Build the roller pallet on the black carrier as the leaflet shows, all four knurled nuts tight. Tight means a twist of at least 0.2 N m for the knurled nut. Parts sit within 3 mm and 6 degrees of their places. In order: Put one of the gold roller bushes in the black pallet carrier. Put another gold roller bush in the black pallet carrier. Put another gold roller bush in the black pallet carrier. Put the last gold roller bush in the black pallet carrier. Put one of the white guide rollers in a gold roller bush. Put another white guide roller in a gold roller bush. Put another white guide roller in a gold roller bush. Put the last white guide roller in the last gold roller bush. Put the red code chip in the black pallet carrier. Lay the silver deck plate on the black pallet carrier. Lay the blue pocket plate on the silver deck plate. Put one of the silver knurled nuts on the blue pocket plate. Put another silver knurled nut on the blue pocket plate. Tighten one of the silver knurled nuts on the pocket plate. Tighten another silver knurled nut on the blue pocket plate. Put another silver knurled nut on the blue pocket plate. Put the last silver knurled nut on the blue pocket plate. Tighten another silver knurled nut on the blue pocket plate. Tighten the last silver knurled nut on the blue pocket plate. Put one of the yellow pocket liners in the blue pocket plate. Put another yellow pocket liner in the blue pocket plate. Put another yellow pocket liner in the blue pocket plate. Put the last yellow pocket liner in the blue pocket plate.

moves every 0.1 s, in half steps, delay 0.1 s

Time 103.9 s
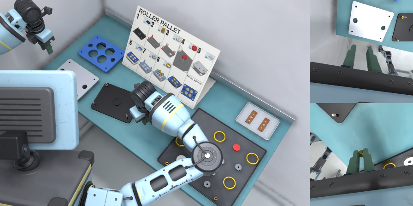C560 R482788396500600500584500554011e534736336 L384747456500600500579500439026e333716403

R412504550
R427512540
R451520527
R476520515
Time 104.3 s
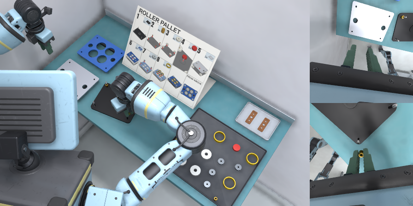C560 R465790406500600500584500554011e523734353 L384747456500600500579500439026e333716403

hold
hold
R500500500
hold
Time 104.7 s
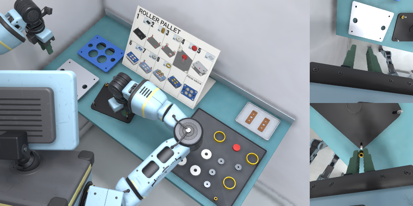C560 R463792407500600500584500554011e521736356 L384747456500600500579500439026e333716403

R500504502
R501508504
R499520504
R500532502
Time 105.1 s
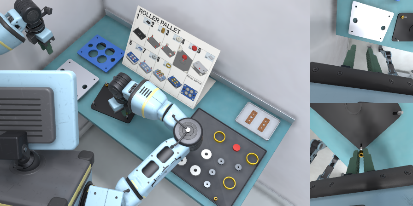C560 R463793407500600500584500554011e521736356 L384747456500600500579500439026e333716403

R500542500
R500544500
R500540500e502512500
R500530500
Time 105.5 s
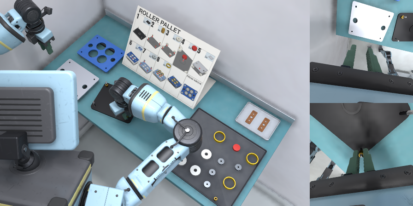C560 R463802407500600500584500554011e521740357 L384747456500600500579500439026e333716403

R500518500
hold
hold
hold
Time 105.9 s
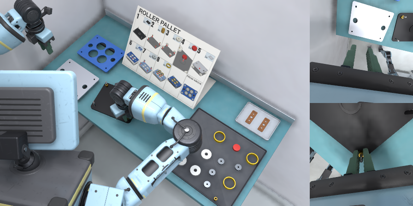C560 R463805407500600500584500554011e521741357 L384747456500600500579500439026e333716403

R500500500500500500512
hold
hold
hold
R500488500
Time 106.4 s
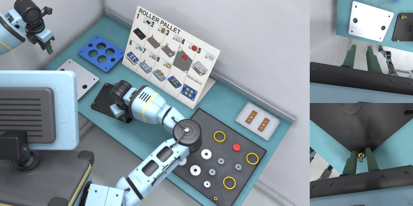C560 R463805407500600500584500554023e521741357 L384747456500600500579500439026e333716403

R500466500
R505442495500504500500
R512422488500514500500
R531428470500522500500
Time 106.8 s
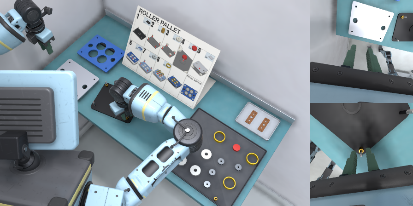C560 R463798407500600500585500553023e521739356 L384747456500600500579500439026e333716403

R554456447500524500500e541480439
R571484432500526500500e555494417
R576496426500528500500e556504405
R576500424498528500500
